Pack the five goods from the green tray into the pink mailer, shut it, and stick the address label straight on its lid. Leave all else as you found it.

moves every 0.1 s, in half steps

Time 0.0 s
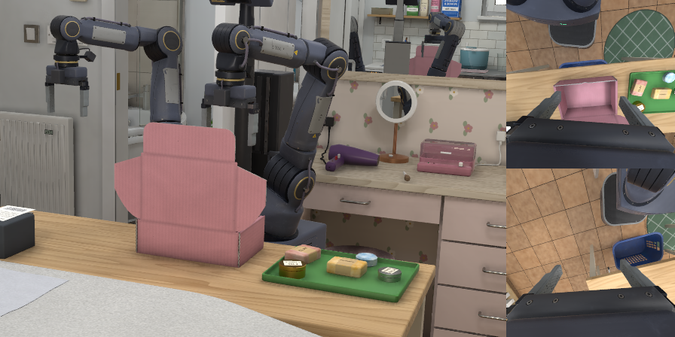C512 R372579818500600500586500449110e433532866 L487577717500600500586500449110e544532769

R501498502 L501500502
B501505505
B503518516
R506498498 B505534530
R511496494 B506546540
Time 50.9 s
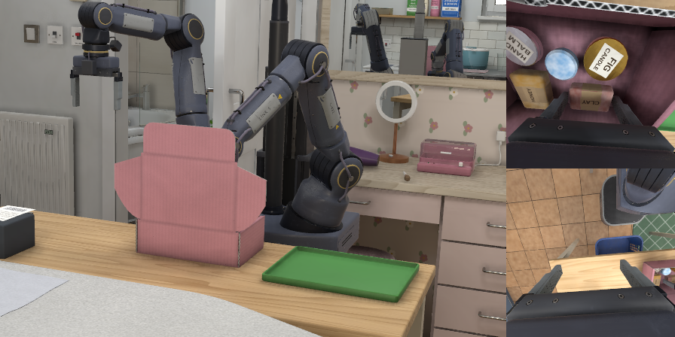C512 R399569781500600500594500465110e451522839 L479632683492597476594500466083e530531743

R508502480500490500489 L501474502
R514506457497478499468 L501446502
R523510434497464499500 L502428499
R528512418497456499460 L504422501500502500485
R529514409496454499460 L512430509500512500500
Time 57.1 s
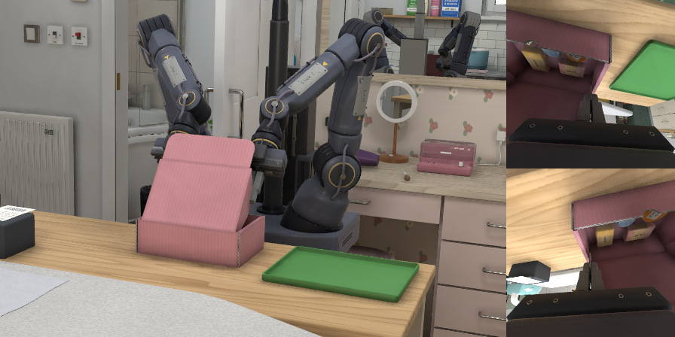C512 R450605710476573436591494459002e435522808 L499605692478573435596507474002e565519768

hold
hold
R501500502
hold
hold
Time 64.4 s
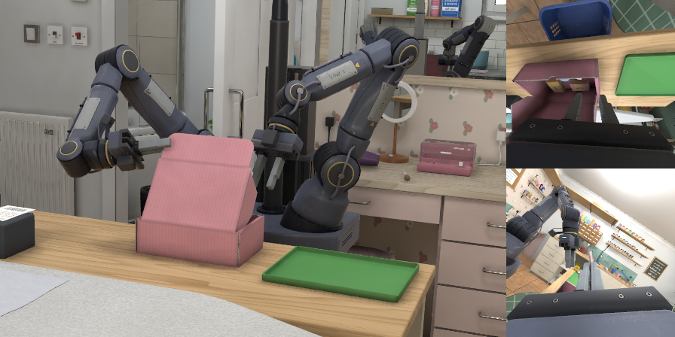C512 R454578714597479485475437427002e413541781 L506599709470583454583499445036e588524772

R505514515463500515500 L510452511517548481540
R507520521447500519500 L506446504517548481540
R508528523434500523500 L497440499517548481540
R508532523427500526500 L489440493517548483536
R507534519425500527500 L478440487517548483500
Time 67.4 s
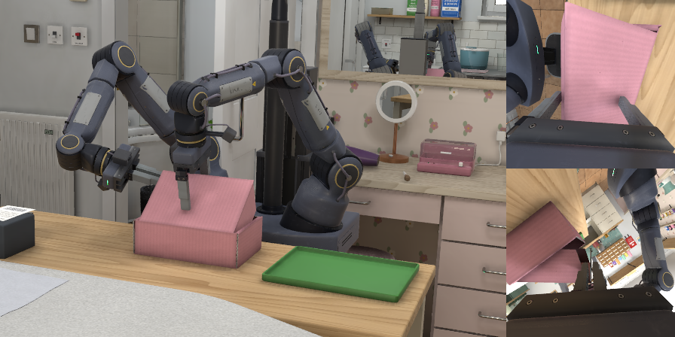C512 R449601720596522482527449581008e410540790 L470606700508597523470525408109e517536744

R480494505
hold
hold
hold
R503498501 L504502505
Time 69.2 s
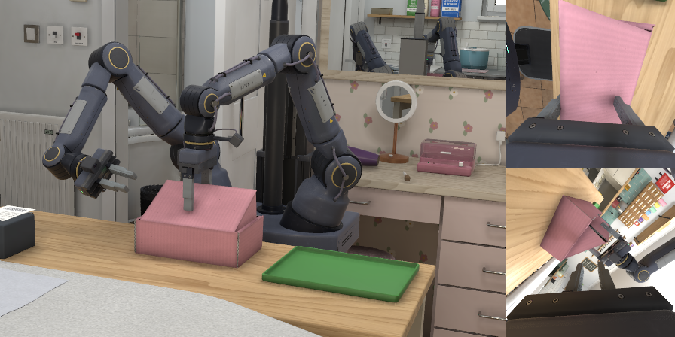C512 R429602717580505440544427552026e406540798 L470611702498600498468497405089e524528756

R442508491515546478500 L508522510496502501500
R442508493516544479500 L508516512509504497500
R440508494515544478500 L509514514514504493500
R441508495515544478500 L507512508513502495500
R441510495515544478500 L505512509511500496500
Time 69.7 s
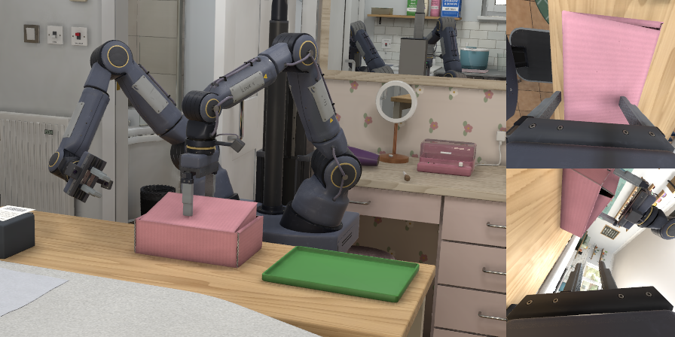C512 R413605715551502414543413523030e406539803 L471614704499600498466498406110e524527756

R439510496515544478500 L505512509509500497500
R442510497515544478500 L505512507508500497500
R441510500515544478500 L505512507508500497500
R441512500516544479500 L506512506
R438512499515544478500 L505510507
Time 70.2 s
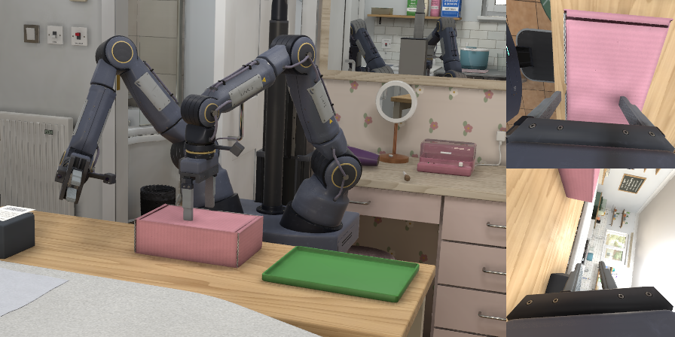C512 R396609715514509401527404495030e409536807 L471616704501600502466502406110e523528754

R439512501515544478500
R439512502515544478500 L505508507506500498500
R439514502518544479500
R440512504516544479500
R446512504514540480500
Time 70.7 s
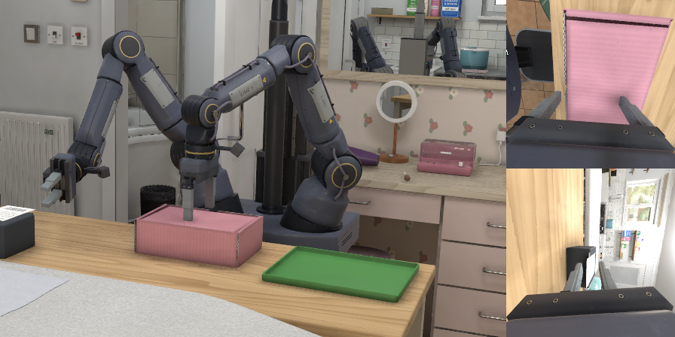C512 R380612715478524405501403476030e413533808 L471616704500600502466502406110e523528755

R457510505511534483500
R478504504507520491500
R494500502
R501498502
hold
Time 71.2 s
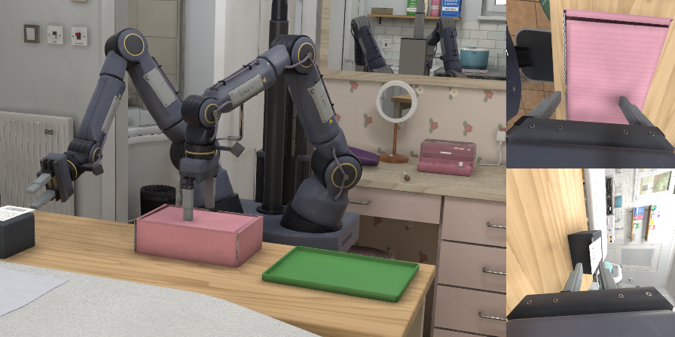C512 R374614716466531411489405471030e415532807 L471616704500600502466502406110e523528755

R501498497498500501500
R495504487489500504500
R487510475479502507500
R482512466477504508500
R482508462480502509500
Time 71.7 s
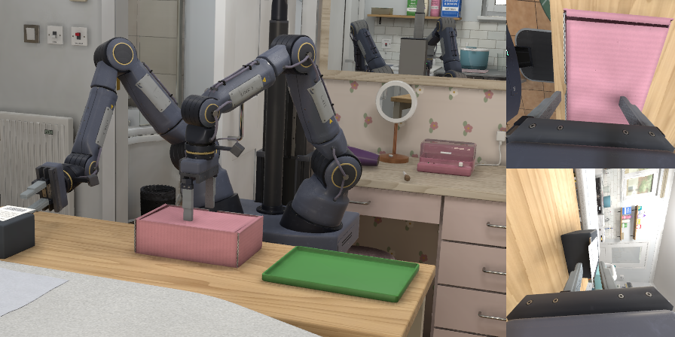C512 R371616710463518409493402484030e409537801 L471616704500600502466502406110e523528755

R487504462484500508500
R490500472489500504500
R497498484
hold
hold
R503496501500500500470
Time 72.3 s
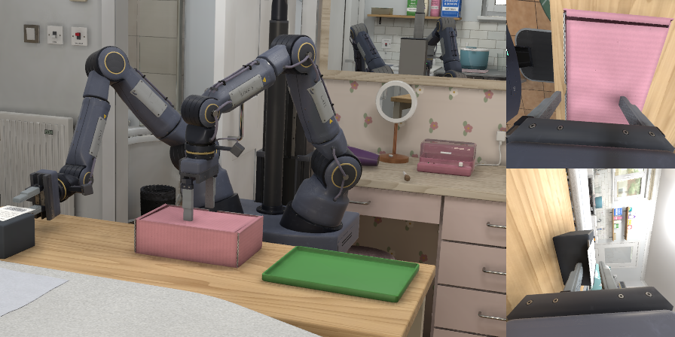C512 R368617705463511408496401490030e404543795 L471616704500600502466502406110e523528755

hold
hold
hold
hold
hold
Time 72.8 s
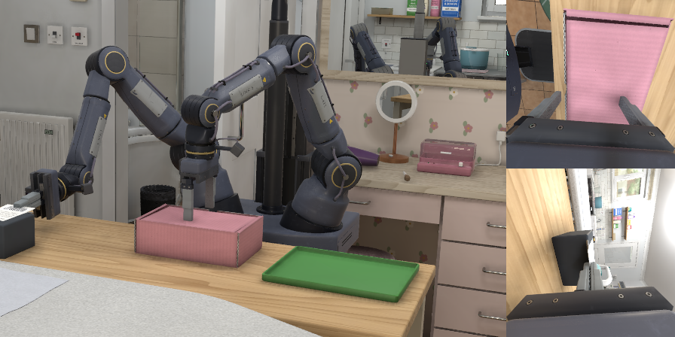C512 R368616704463510408496401491000e405542795 L471616704500600502466502406110e523528755

R503504501
hold
hold
hold
R504500505 L505488507
R505496509 L506468506506498498471e501498504
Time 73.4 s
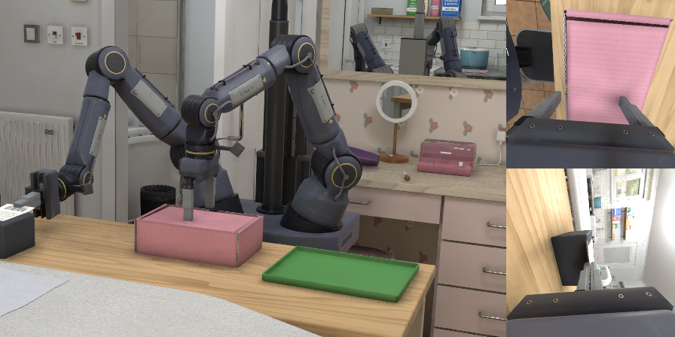C512 R368616704463510408496400491000e405543795 L472616705501600503466503406110e523528755

R507488514 L508460499504486499500
R510478522 L511466496502472499460
R509464520 L518478490500458500460
R511452519 L524484485500452500460
R521446518501490502500 L530488483500450500460
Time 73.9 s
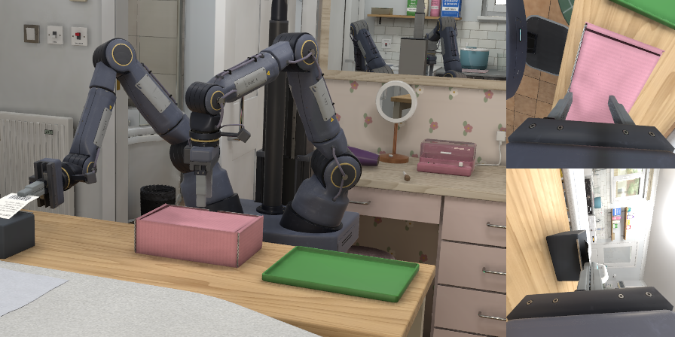C512 R370609709463511408496401490000e409537801 L475608703500600504493504400060e525527756

R534450513501478502500 L534490482497450499460
R559460505501464502500 L535492479497448499460
R585470493501452502500 L534492477499448498469e498500505
R605478486503446501500 L536490477500448500500e497500503
R615482484503444501500 L536490477497450499500
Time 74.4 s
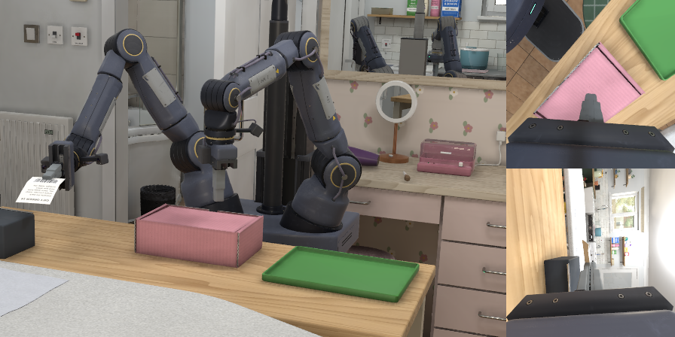C512 R387600709495512401501401488000e415532809 L483606697500600503539503408000e526526758

R624484484503444501500 L539490478497450499500
R626484485503444501500 L538490476497450499500
R627486487503444501500 L538488476500450500500
R629488488503444501500 L536488477500450500500
R629492488503444501500 L536490477498448501500
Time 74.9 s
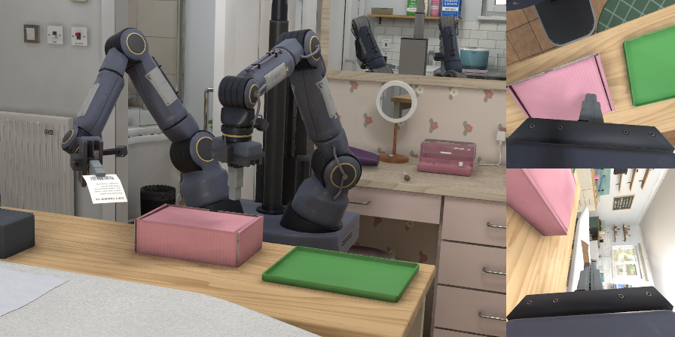C512 R419597704543514411508401488000e415531806 L492604690499600502576502435000e527526757

R625496487503444501500 L535492479497450499500
R621500489503444501500 L531492480497456499500e489504500
R619506489503444501500 L526494484499464498500
R612514488503444501500 L516496492500478500500
R604520488501446502500
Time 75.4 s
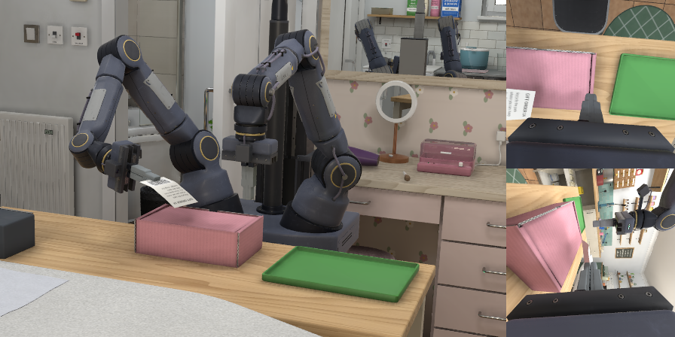C512 R451598700581517444514401491000e412537792 L499602686500600500594500466000e526526757

R586520491500456500500
R566516494502466499500
R535508496500482500500
hold
hold
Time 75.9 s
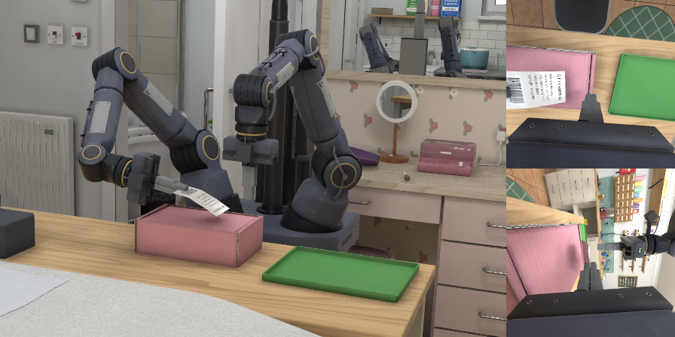C512 R464602698593517467516401495000e412543780 L499602685500600500594500466000e526526757

R501498502
R501502502 L499500503
R496512506 L484506510
R491526510503500501500 L466514518
R489536510 L448520527
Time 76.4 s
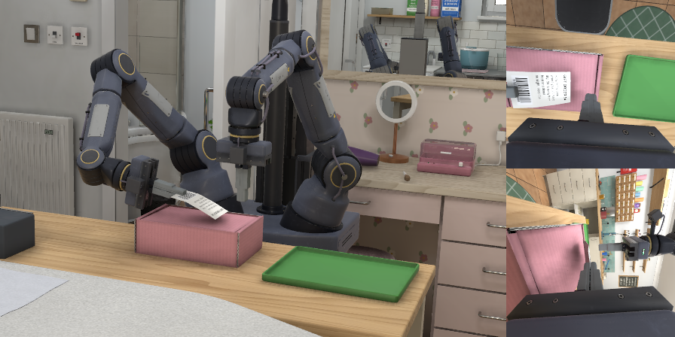C512 R463605699592518466517402494000e411544780 L494604688500600500594500466000e524527758

R493538509 L440524530
R494534506 L444528526
R495528504 L451530524
R499516503 L464530517
R503504501500500500512 L478526510e474512505
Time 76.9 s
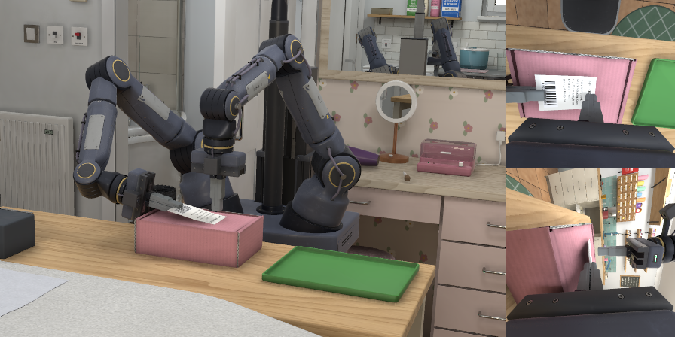C512 R461612700593518466516402494000e408548777 L481612694500600500594500466000e517530760

L491516505e482510502
R503498501 L497504503e492504501
Le499500498
hold
hold
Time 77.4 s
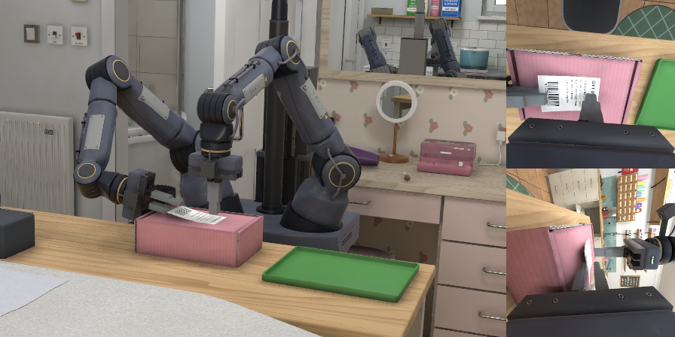C512 R461612700593518466516402494012e408548777 L480613694500600500594500466000e515531761

L503500501
L503510501
L503518501
L503520501
L503518501
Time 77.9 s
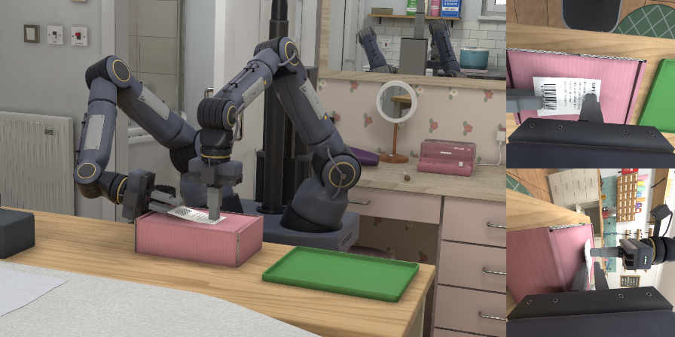C512 R461612700593518466516402493012e408548777 L480616694500600500594500466000e514531760

hold
R499500503 L503508501499500498500
R487498507
R472492512 L503506501
R462484520 L501498502
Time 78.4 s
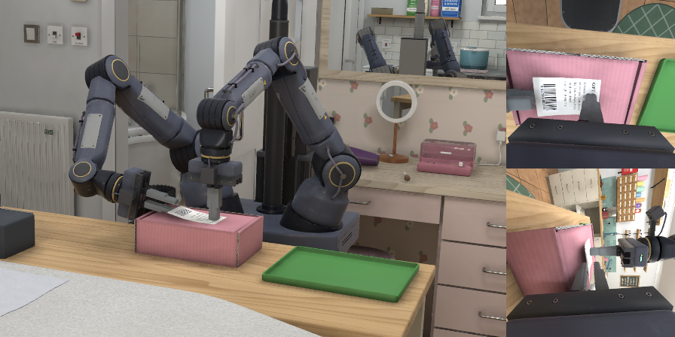C512 R458612702593518466516402493012e408548778 L480616694500600500594500466000e514531760

R456476526500500500540 L495488504
R455464539498500501540 L474482511
R454452550498500501540 L458484519
R454448555500500500540 L458498519
R455448552500500500540 L472512512
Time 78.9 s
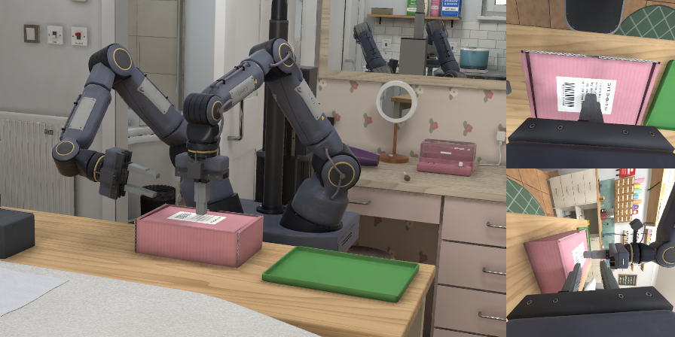C512 R445601713592518466516402494042e408541790 L472615697501600500594499466000e511533762

R464458542500500500535 L489518504
R477470531 L500516500
R489484517 L504508501
hold
L503496501
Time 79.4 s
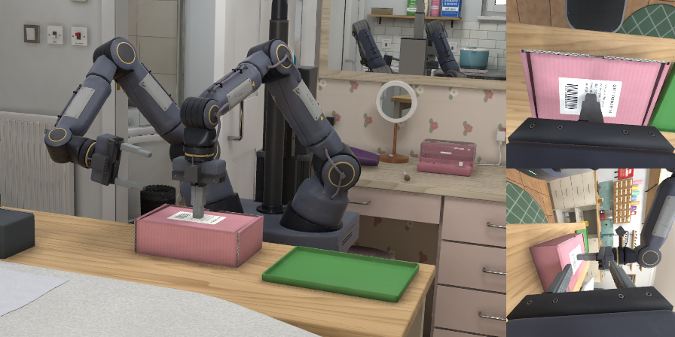C512 R440596719592518466516402494070e410537796 L471617697500600500594500466000e510533761

L497486503
L476482511
L456484520
L458500519
L474514511
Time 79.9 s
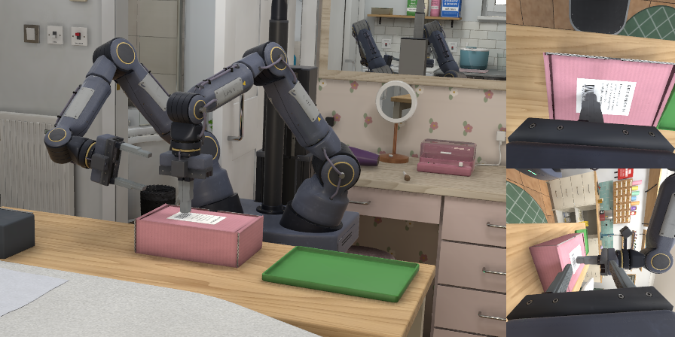C512 R440596719592517466516402494070e410538796 L464615700501600500594499466000e507535762

L491518503
L498514501
L503508501
hold
hold
hold
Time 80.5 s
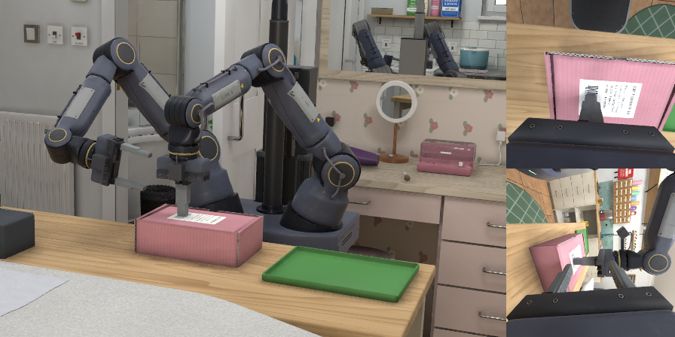C512 R440596719592518466516402494070e410538796 L463617700500600499594499466000e506536762

R503498501 L503486501e499502504
L505462502500500500540e506496506
L515440501501500502540e519486506
L531436504501500502540
L554442502500500500540
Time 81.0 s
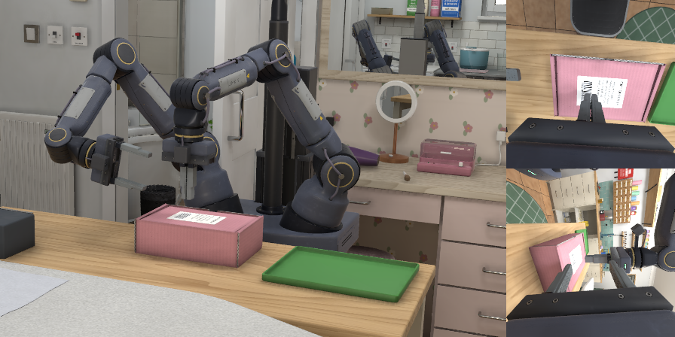C512 R440596719592517466516402494070e410538796 L466605701500600500594500466009e510533764

L575448503500500500540
L588452503500500500540
L592454503500500500540
L595454504499500498535
L591454504e558474515
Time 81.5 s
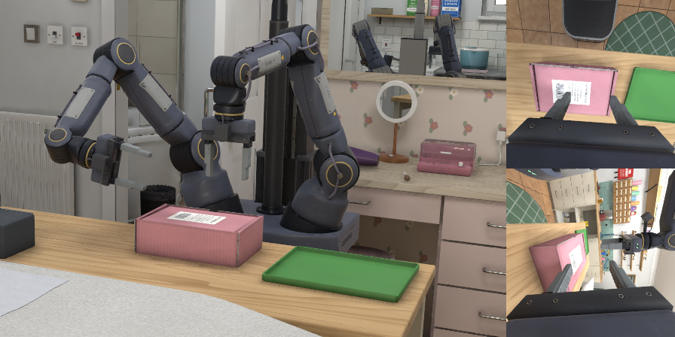C512 R440596719592517466516402494070e410538796 L489593701500600499594500466079e527524768

L571464502502500499500e545482512
L552474503
L529486503
hold
hold
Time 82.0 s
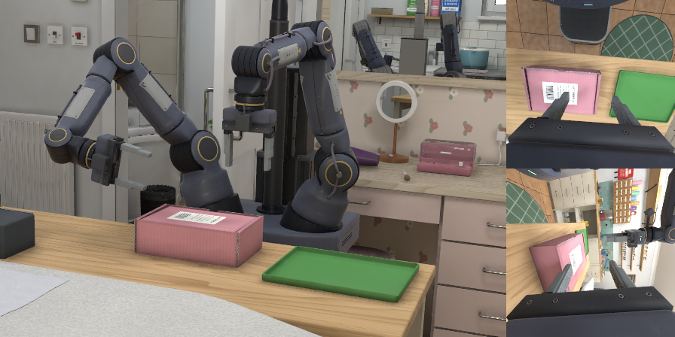C512 R440596719592518466516402494070e410538796 L498588701500600500594500466080e535521770

hold
hold
hold
hold
hold
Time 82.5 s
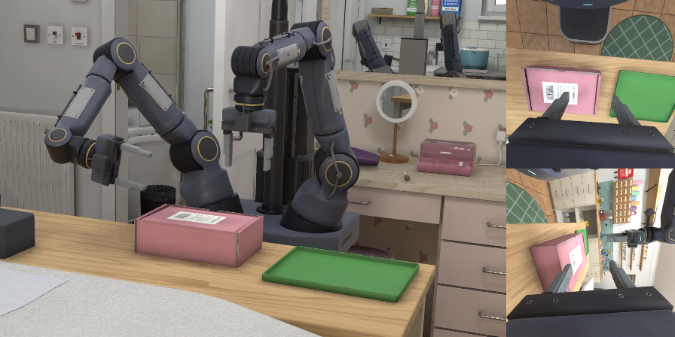C512 R440596719592518466516402494070e410538796 L498588701500600500594500466080e535521770

hold
hold
hold
hold
hold
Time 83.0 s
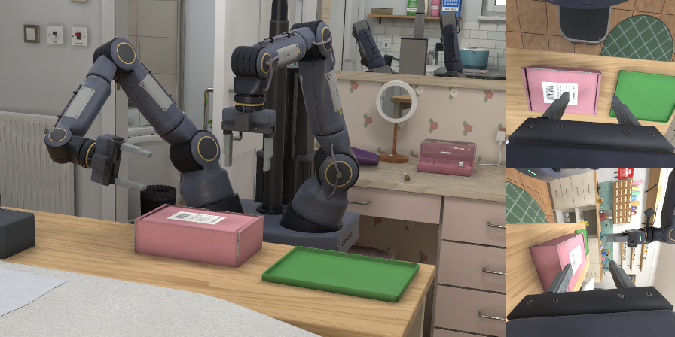C512 R440596719592518466516402494070e410538796 L498588701500600500594500466080e535521770

done
